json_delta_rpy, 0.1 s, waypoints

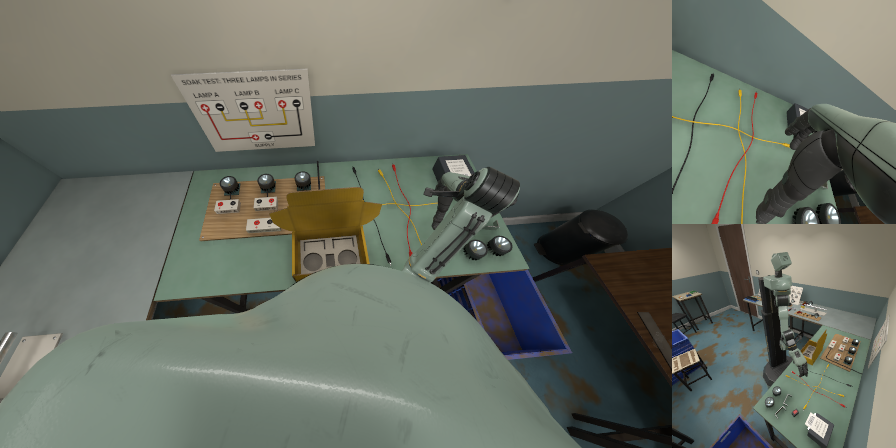R 564 -157 189, 0 0 -100, 100 0 0, 106, tips 19 -13 148, 25 125 149, 5 100 147, -16 107 146. Base. Camera 94 20 755, 48 15 -86, 31 -95 0

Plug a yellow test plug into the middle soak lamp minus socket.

{"arm": {"position": {"x": 0.0, "y": -0.2, "z": 0.6}, "grip": 0.72, "thumb": {"thumb_x": 0.0, "thumb_y": 0.1, "thumb_z": 0.0}, "index": {"index_x": -5.1, "index_y": 0.3, "index_z": -0.9}, "middle": {"middle_x": 2.5, "middle_y": -47.9, "middle_z": -56.3}, "ring": {"ring_x": 3.1, "ring_y": -59.4, "ring_z": -62.0}}, "base": {"forward": 0.0, "left": 0.0, "turn_left": 0.1}}
